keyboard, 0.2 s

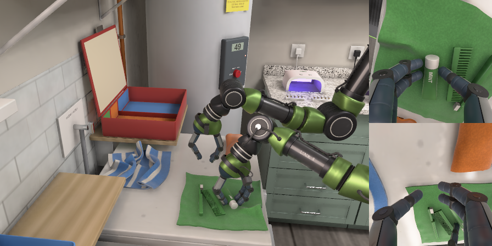R 77 553 930, 0 100 0, 99 0 -13, 25, tips 0 -22 145, 12 21 147, -12 20 147. L 146 606 769, 0 100 0, -97 0 -22, 26, tips 0 22 145, 12 -21 146, -12 -20 147. Base. Camera 628, 0 42 91, 100 -1 0

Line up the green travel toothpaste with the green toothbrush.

L> x7 thumb 0 -3 0 index 0 3 0 middle 0 4 0
